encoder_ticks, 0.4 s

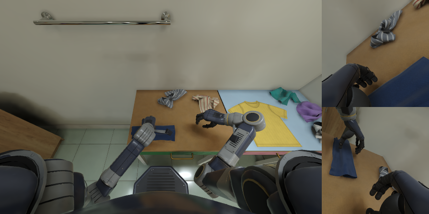R joints -3 10 43 107 49 -112 -74, 384 -233 887, 11 22 -97, 55 80 24, 24, tips 15 27 124, 24 67 125, 6 66 125, -10 40 66, -21 39 59. L joints -64 -6 23 113 -23 -76 41, 386 50 827, 5 0 -100, -100 0 -5, 67, tips 15 -7 125, 21 -88 126, 4 -89 125, -12 -90 122, -27 -89 109. Torso joints 596. Base. Head 0 54. Camera 105 0 1447, 58 0 -81, 0 -100 0
2017,2160,2536,3269,2604,768,1208,24,15,27,124,24,67,125,6,66,125,-10,40,66,-21,39,59,1323,1977,2311,3334,1782,1178,2514,67,15,-7,125,21,-88,126,4,-89,125,-12,-90,122,-27,-89,109,596,0,0,2048,2049,2668

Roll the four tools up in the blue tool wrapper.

2195,2178,2372,3170,2704,737,1136,25,14,26,125,24,66,125,6,67,125,-10,40,66,-21,39,59,1325,1976,2310,3314,1784,1190,2518,61,15,-6,125,21,-87,125,4,-87,125,-12,-88,122,-28,-90,108,596,0,0,2048,2047,2668
